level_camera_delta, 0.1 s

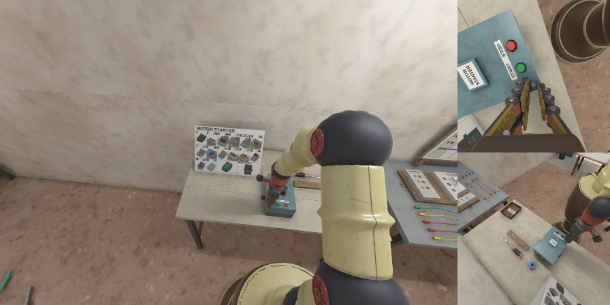R 209 849 420, 0 100 -1, -43 -1 -90, 15. Base. Camera 972, 0 75 67, 100 0 0

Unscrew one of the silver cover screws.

R502500503500561500501 B500500500
